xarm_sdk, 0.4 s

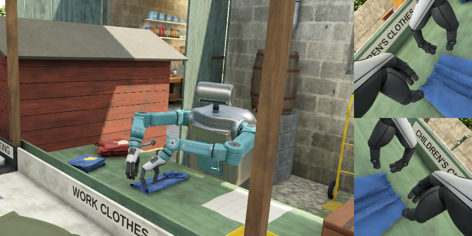R 667 -48 58, -7 7 -100, 88 48 -3, 25, tips 15 27 124, 21 66 125, 4 66 125. L 658 62 58, -6 -8 -99, -95 32 3, 24, tips 15 -27 124, 21 -66 125, 4 -66 125. Base. Camera 1714 1291 718, -69 -70 -20, -72 69 6
right.set_servo_cartesian([667.0, -47.8, 58.2, -178.3, -5.4, 118.4])
right.set_gripper_position(218)
right.move_thumb(14.6, 26.8, 124.4)
right.move_index(20.9, 66.4, 125.3)
right.move_middle(3.9, 66.4, 125.2)
left.set_servo_cartesian([658.2, 62.0, 57.7, 178.2, -5.4, -108.6])
left.set_gripper_position(215)
left.move_thumb(15.1, -27.2, 124.3)
left.move_index(21.4, -66.4, 125.2)
left.move_middle(4.3, -66.4, 125.4)
base.move(0.0, 0.0, 0.0)

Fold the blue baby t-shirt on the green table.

right.set_servo_cartesian([667.4, -47.1, 56.5, -178.2, -5.3, 118.0])
right.set_gripper_position(220)
right.move_thumb(14.9, 27.4, 124.4)
right.move_index(20.9, 66.0, 125.3)
right.move_middle(4.0, 66.0, 125.2)
left.set_servo_cartesian([659.9, 61.1, 55.6, 177.8, -5.2, -107.6])
left.set_gripper_position(217)
left.move_thumb(15.2, -26.9, 124.3)
left.move_index(21.4, -66.5, 125.2)
left.move_middle(4.3, -66.5, 125.3)
base.move(-0.1, 0.0, 0.0)
